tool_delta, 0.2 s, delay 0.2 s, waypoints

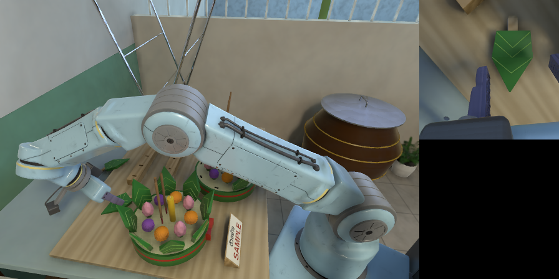R -285 490 463, 34 87 36, 79 -6 -61, 61. Base. Camera 547, 0 56 83, 100 -1 0

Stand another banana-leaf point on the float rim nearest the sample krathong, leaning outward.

R495499500497518520499 B500500500
